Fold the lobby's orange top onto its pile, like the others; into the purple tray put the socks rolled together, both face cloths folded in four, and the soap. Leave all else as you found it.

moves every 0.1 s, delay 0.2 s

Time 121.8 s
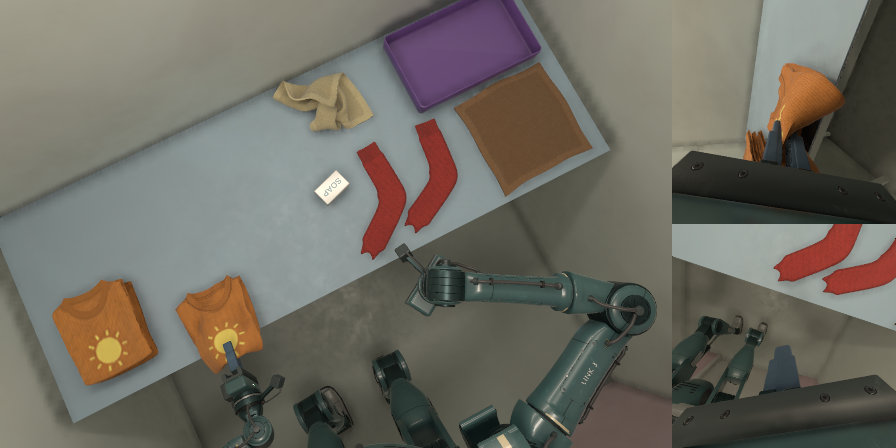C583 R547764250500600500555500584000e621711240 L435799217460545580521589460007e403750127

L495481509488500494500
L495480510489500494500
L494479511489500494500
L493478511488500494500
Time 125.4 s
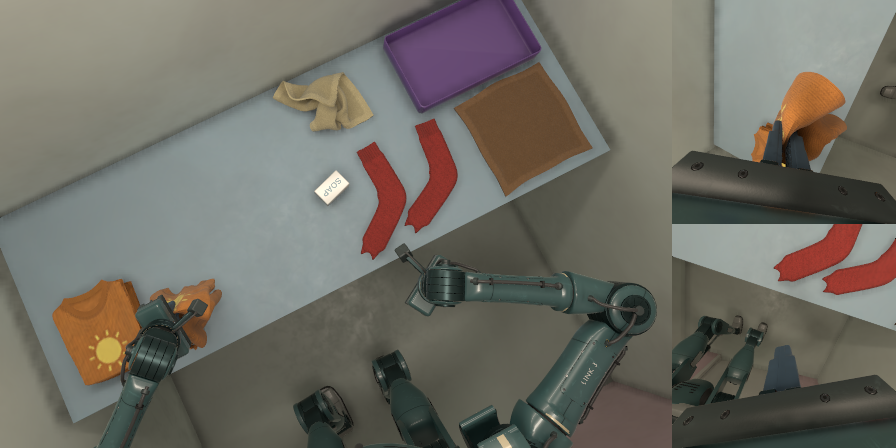C583 R547764250500600500555500584000e621711240 L417754239483593534542538417007e399721152

hold
hold
hold
hold
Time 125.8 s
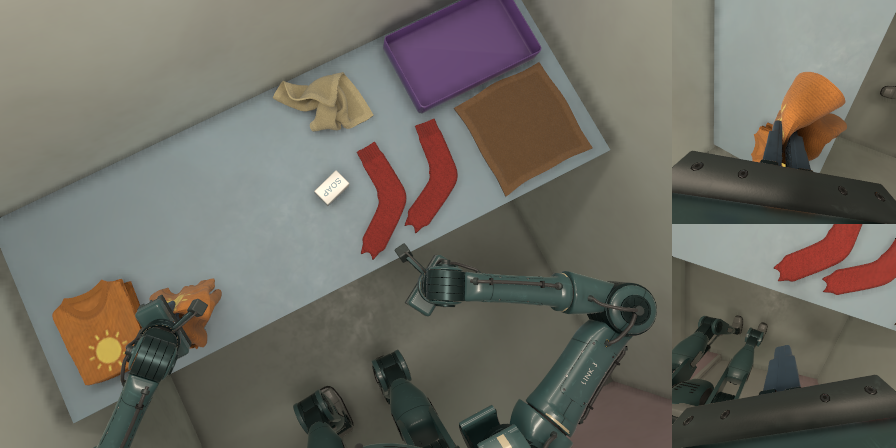C583 R547764250500600500555500584000e621711240 L417754239483593534542538417007e399721152

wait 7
B502500500
B512500500
B527500500
L499502502499500499500 B541499499
B551499499
B555499499
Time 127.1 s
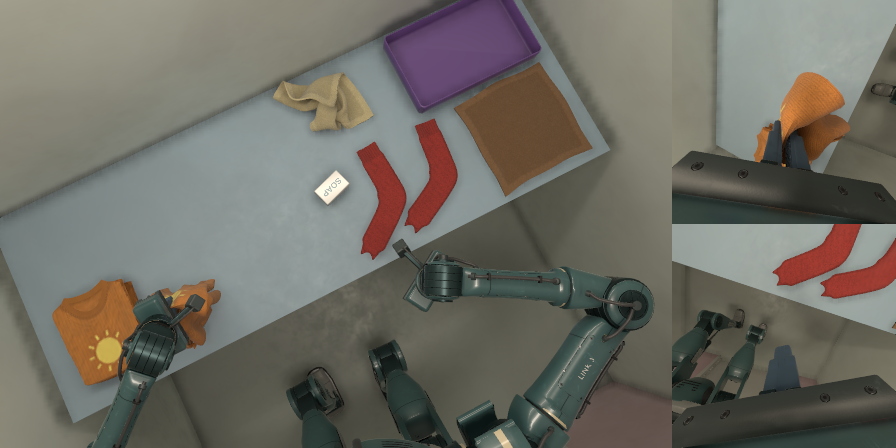C583 R544764256499600500555500584000e616711249 L414753245483592534542538418007e395721162

B552499499
B543500499
B529500500
B512500500
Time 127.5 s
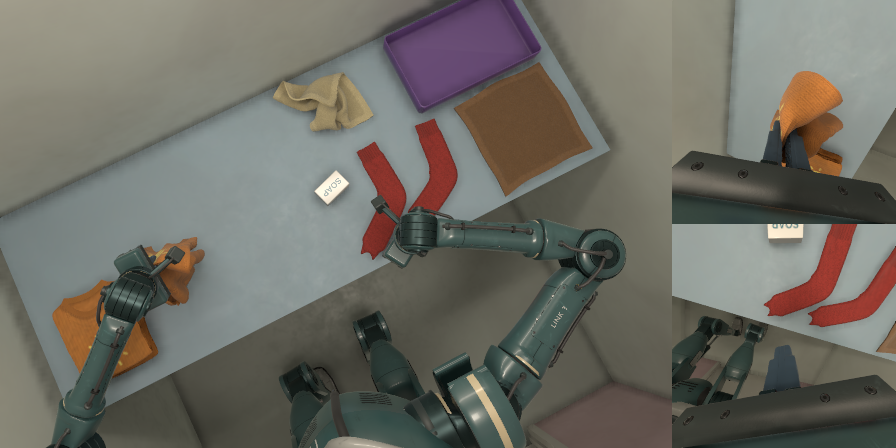C583 R534764277500600500555500583000e607711268 L404754267484593533542537417007e385721182

L501498498
hold
hold
hold
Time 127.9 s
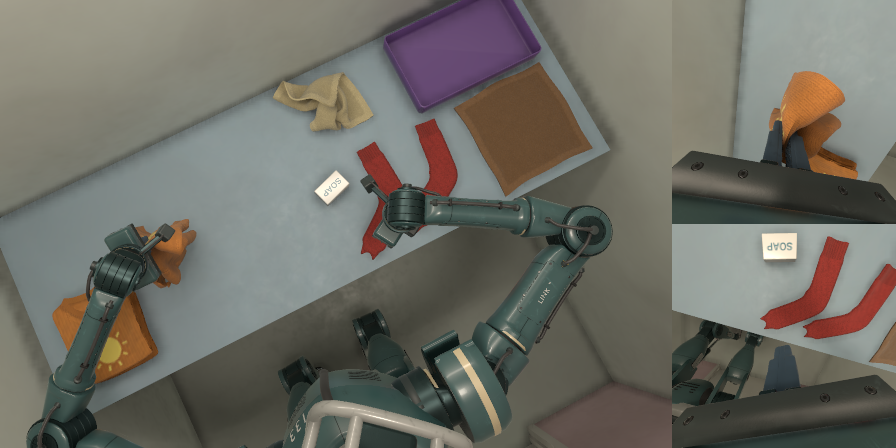C583 R532764282500600500555500583000e606711271 L402754271484593534542537417007e384721185

hold
hold
hold
hold
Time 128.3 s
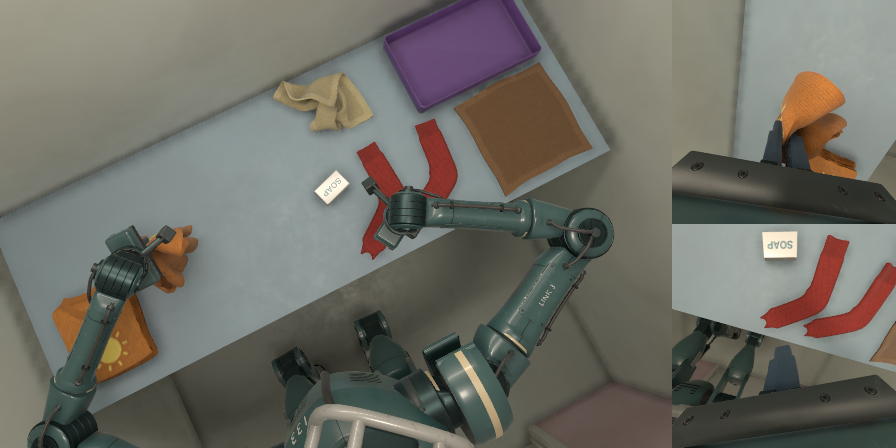C583 R532764281500600500555500583000e606711271 L402754271484593534542537417007e384721185

hold
hold
hold
hold
